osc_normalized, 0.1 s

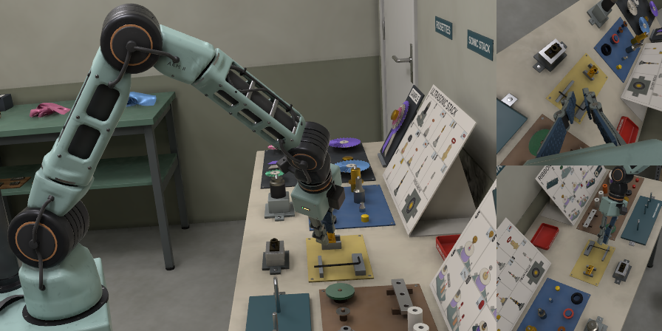R 557 71 95, 26 49 -83, 70 50 51, 20. Base. Camera 131 -1048 646, 23 92 -31, 96 -27 -10

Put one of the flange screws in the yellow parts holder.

[-0.059, 0.049, 0.013, -0.053, 0.157, -0.193, 0.71, 0.000, 0.000, 0.000]
